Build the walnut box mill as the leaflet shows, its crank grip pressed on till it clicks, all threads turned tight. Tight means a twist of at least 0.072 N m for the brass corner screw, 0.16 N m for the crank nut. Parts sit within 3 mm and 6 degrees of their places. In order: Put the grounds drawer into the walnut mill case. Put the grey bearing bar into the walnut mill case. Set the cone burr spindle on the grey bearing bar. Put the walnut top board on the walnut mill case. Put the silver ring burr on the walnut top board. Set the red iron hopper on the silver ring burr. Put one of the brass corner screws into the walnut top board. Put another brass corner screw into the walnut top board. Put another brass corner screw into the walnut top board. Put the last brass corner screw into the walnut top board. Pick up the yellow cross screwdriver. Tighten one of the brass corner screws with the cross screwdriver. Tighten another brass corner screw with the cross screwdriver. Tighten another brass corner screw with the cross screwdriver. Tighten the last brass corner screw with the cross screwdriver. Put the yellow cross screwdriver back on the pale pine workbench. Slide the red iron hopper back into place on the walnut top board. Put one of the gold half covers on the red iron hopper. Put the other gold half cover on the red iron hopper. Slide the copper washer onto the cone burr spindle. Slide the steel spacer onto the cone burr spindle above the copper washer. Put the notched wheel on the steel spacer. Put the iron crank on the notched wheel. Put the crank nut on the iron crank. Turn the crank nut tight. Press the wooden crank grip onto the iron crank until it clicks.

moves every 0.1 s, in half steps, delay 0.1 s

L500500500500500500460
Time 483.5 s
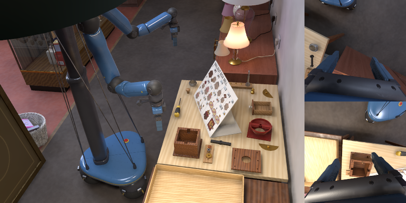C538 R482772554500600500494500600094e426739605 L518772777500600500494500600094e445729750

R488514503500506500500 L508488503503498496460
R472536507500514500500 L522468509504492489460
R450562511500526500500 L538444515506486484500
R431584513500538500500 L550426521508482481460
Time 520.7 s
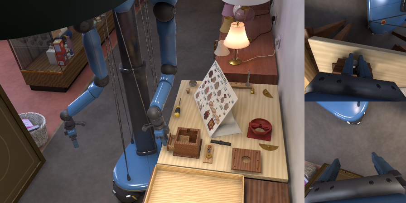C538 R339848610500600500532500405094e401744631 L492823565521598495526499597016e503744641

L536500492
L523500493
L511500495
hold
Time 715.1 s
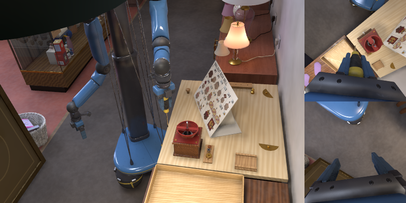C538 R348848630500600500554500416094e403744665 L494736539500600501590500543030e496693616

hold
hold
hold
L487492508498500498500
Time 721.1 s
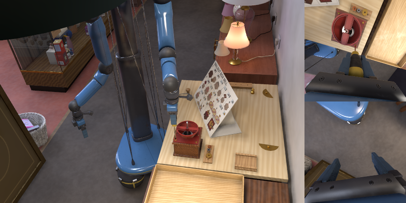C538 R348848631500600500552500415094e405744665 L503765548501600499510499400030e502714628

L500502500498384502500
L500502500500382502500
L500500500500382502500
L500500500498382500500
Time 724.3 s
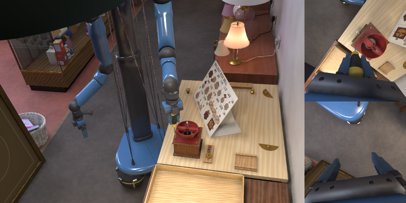C538 R348848631500600500552500415094e405744665 L502766548501600499600499504030e502713628

L500506500500620500500
L500506500500620500500
L500506498500620500500
L500506498500620500500
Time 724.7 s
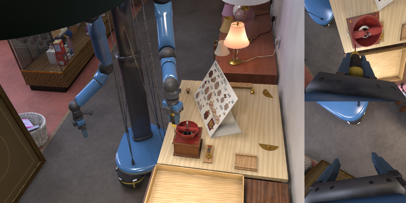C538 R348848631500600500552500415094e405744665 L503766548501600499565499424030e502713628

L500506500500620500500
L500506500500620500500
L500506500500620500500
L498506500500618500500
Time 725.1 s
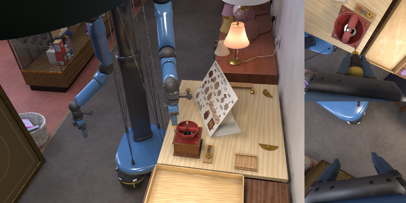C538 R348848631500600500552500415094e405744665 L503766548501600499481500402030e502713628

L498506500500606500500
L498506500500590500500
L500500500500554500500
L500494500500514500500
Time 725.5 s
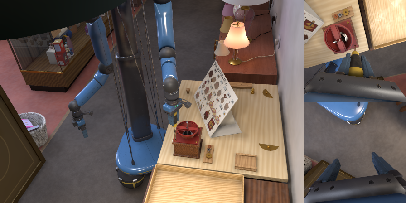C538 R348848631500600500552500415094e405744665 L503766548501600499427500431030e502714628

L500494500500468500500
L500496500500428500500
L498498502498402502500
L498500500498390502500
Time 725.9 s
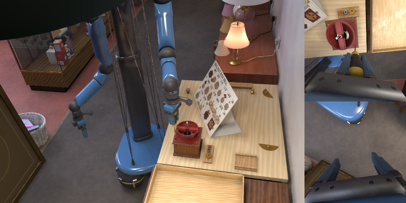C538 R348848631500600500552500415094e405744665 L502765547501600499466499406030e502714628

L500502500500384500500
L500500500500382500500
L500500500498382502500
L500500500498382502500
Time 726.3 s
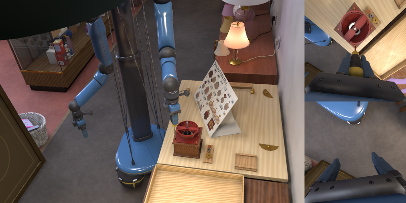C538 R348848631500600500552500415094e405744665 L502765547501600499552499414030e502714628

L500500502500382500500
L500500502500384500500
L500500500498382502500
L500502500498382502500
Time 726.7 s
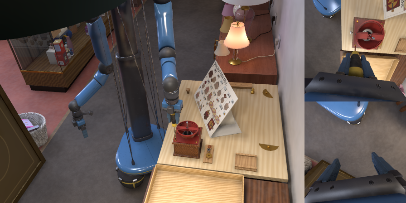C538 R348848631500600500552500415094e405744665 L502765548501600499599499487030e502714628

L500502500500382502500
L500500500500382500500
L500500500498382500500
L500500502498382500500
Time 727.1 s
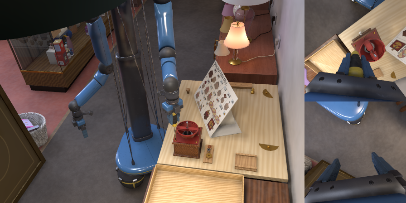C538 R348848631500600500552500415094e405744665 L502765547501600499572500569030e502714628

L500500502498382502500
L500500500498382502500
L500500500500384500500
L500500500500384500500
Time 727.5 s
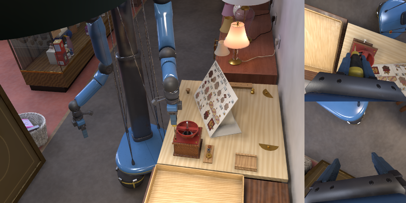C538 R348848631500600500552500415094e405744665 L503765548501600499491501600030e502713628

L500500500498394500500
L500502500498412500500
L500508500500448500500
L500512502500488500500
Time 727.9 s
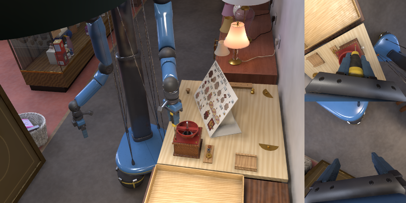C538 R348848631500600500552500415094e405744665 L502766547501600499434501575030e502713628

L500508502500534500500
L500506500500574500500
L500506500502600500500
L500506500502612500500
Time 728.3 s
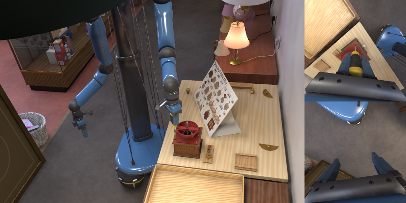C538 R348848631500600500552500415094e405744665 L502766548501600499475501597030e502713628

L500506500502618500500
L500506500500620500500
L500506502500620500500
L500506500500620498500
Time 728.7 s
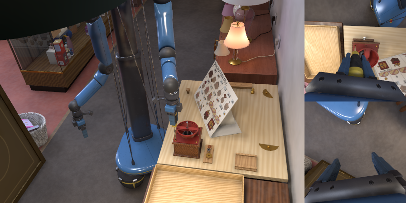C538 R348848631500600500552500415094e405744665 L502766548501600499559500581030e502714628

L500506500502620498500
L500506500502620500500
L502506500500620500500
L500506500500620500500
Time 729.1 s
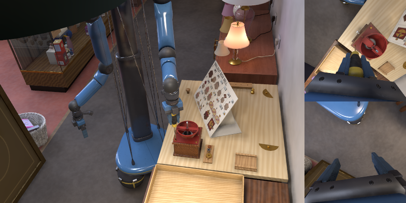C538 R348848631500600500552500415094e405744665 L502766548501600499600499504030e502713628

L500506500500620498500
L500506500500620498500
L500506500500620500500
L500506498502620500500
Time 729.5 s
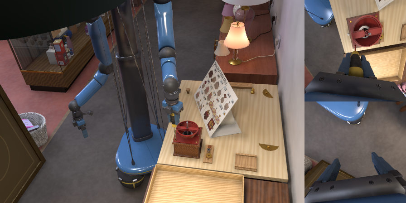C538 R348848631500600500552500415094e405744665 L503766548501600499566499425030e502714628

L500506498502620498500
L500506500500620500500
L500506500500620500500
L500508500500618500500
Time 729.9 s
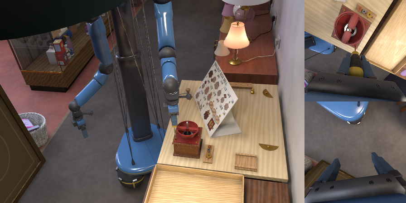C538 R348848631500600500552500415094e405744665 L503766547501600500482500402030e502713627

L500506500500608500500
L500506500500592500500
L500500500500554500500
L500494500500520500500
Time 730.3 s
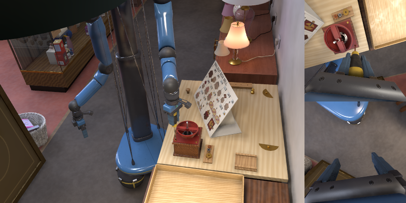C538 R348848631500600500552500415094e405744665 L503766548501600499427500431030e502714628

hold
hold
hold
hold
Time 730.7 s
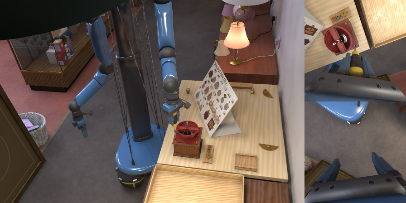C538 R348848631500600500552500415094e405744665 L503766547501600499426500433030e502713628

L500500500500462500500
L500500500498422500500
L500500500498400500500
L498500502500390502500
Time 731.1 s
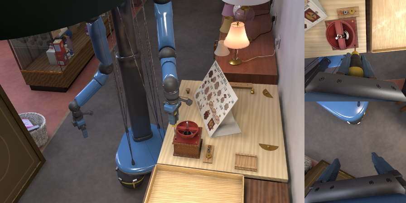C538 R348848631500600500552500415094e405744665 L503766547501600499466499406030e502714628

L498500502500384502500
L500500500498382500500
L500502500498382500500
L500502500500384502500
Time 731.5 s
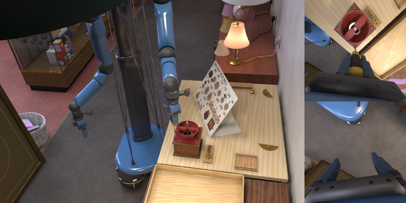C538 R348848631500600500552500415094e405744665 L502766548501600499552498415030e502714628

L500500500500384502500
L500500500498382500500
L500500502498382500500
L500500502498382502500
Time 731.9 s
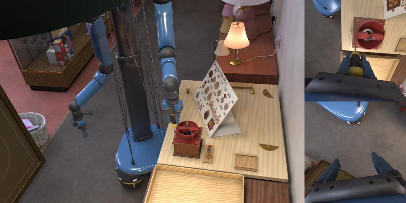C538 R348848631500600500552500415094e405744665 L502766548501600499599499487030e502714628

L500500500500382502500
L500500500500382502500
L500500500498382500500
L500502500498382500500
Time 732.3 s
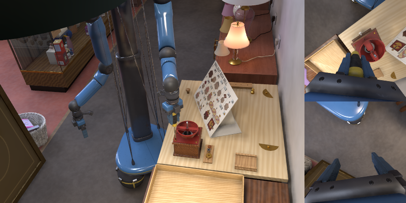C538 R348848631500600500552500415094e405744665 L503766548501600499572500570030e502714628

L500500500498382502500
L500500500498384502500
L500500502500382500500
L500500502500384500500
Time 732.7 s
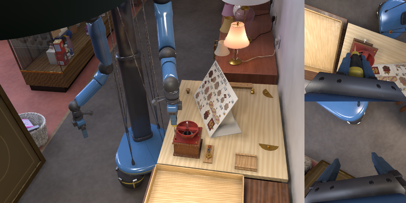C538 R348848631500600500552500415094e405744665 L503766548501600499491501600030e502714628

L500500500498394500500
L500502500498412502500
L500508500500448502500
L500512500500490500500
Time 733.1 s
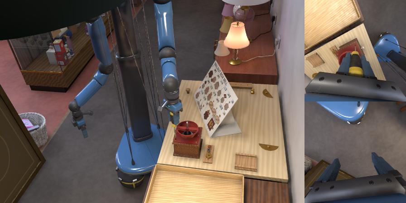C538 R348848631500600500552500415094e405744665 L503766547501600499434501575030e502714628

L500508500500536500500
L500506500500572500500
L500506500500598498500
L500506500500614498500
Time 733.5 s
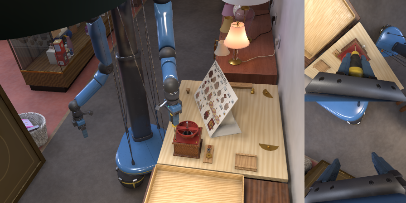C538 R348848631500600500552500415094e405744665 L502767548501600499474501597030e502714628

L500506500502620500500
L500506500502620500500
L500508500500620500500
L500508500500620500500
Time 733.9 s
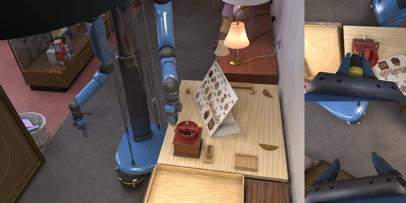C538 R348848631500600500552500415094e405744665 L502767547501600499559500581030e502713627

L500508500500620498500
L500508500500620498500
L500508500500620500500
L500508500500620500500
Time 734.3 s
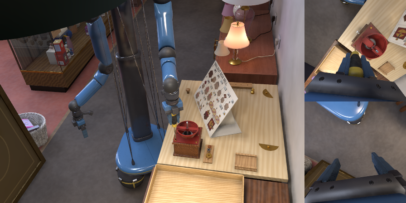C538 R348848631500600500552500415094e405744665 L502767548501600499600499504030e502713628

L500508500500620500500
L500508500500622500500
L500508500500622498500
L500508500500620498500
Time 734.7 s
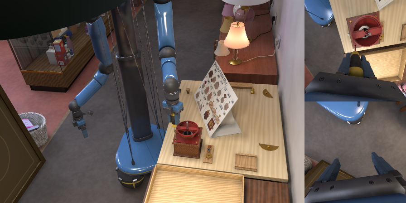C538 R348848631500600500552500415094e405744665 L503767548501600499565499424030e502714628

L500508498500620500500
L500508498502620500500
L500508500500620500500
L500508500500618500500
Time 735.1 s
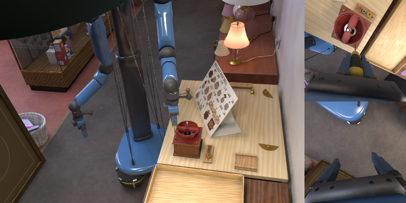C538 R348848631500600500552500415094e405744665 L503767548501600499482500402030e502713627

L500508500500608500500
L498506500500590500500
L498500500500554500500
L500496500500514500500
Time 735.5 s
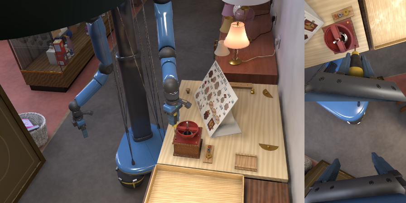C538 R348848631500600500552500415094e405744665 L503767548501600499427500431030e502714628

L500494500500468502500
L500496500498428502500
L500498502498402500500
L500500502500388500500
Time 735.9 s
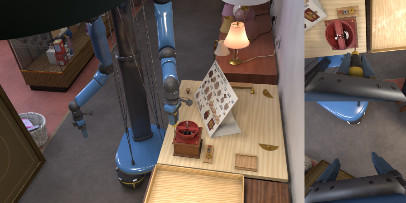C538 R348848631500600500552500415094e405744665 L503766547501600499466499406030e502714628

L498500500500384500500
L500500500500384500500
L500502500498382502500
L500502500498382502500
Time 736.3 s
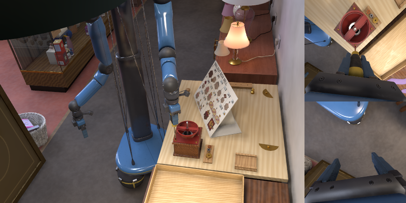C538 R348848631500600500552500415094e405744665 L502766547501600499552499415030e502714628

L500500502500382500500
L500500502500382500500
L500500500498382500500
L500500500498382502500
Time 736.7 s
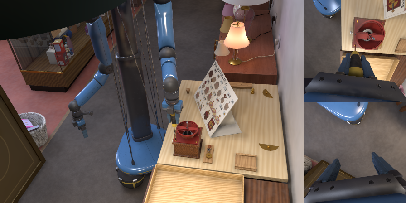C538 R348848631500600500552500415094e405744665 L503766548501600499599499487030e502714628

L500500500498382502500
L500502500500382502500
L500500500500384500500
L500500500498382500500
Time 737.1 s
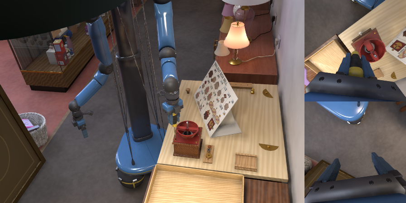C538 R348848631500600500552500415094e405744665 L503766547501600500572500569030e502713627

L500500500498382500500
L500500502498384502500
L500500500498382502500
L500502500500384500500
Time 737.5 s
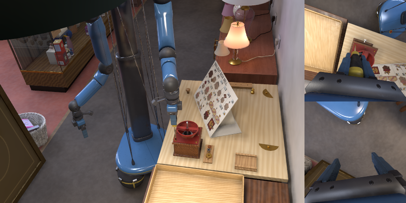C538 R348848631500600500552500415094e405744665 L503766547501600499491501600030e502714628

L500500500500394500500
L498500500498412500500
L500508502498448500500
L500512502
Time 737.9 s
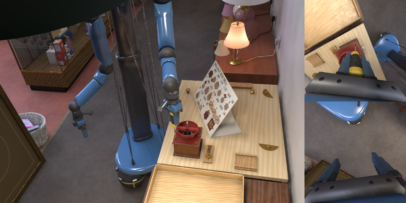C538 R348848631500600500552500415094e405744665 L502766548501600499434501575030e502714628

L500510500500498500500
hold
hold
L500508500500538500500
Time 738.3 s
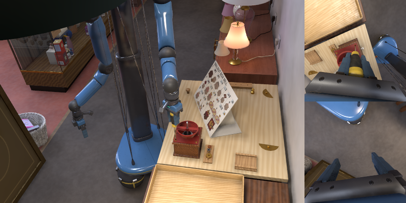C538 R348848631500600500552500415094e405744665 L502767548501600499433502574030e502714628

L500508500502578500500
L500508500502602500500
L500508500500614500500
L500508502500618500500
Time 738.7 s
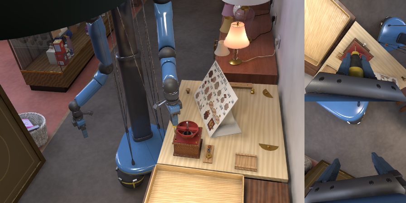C538 R348848631500600500552500415094e405744665 L502767548501600499496501600030e502713628

L500508500500620500500
L500508500502620500500
L500508500502620500500
L500508500500620500500
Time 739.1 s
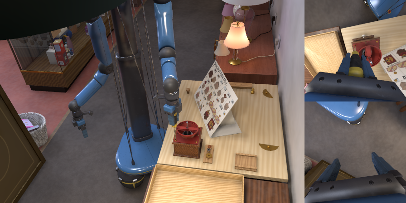C538 R348848631500600500552500415094e405744665 L502767548501600499576500565030e502713628

L500508500500620500500
L500508500500620498500
L500508500500620498500
L500508500500620500500
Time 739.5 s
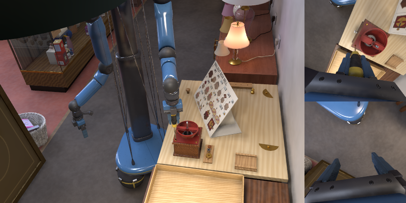C538 R348848631500600500552500415094e405744665 L502767548501600499598499482030e502714628

L500508498502620500500
L500508498502620498500
L500508500500622500500
L500508500500620500500
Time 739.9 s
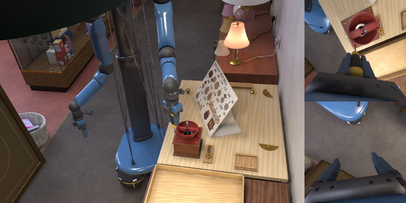C538 R348848631500600500552500415094e405744665 L503767548501600500547499412030e502713627

L500508500500620500500
L500508500500620500500
L500508500500618500500
L500508500500608500500
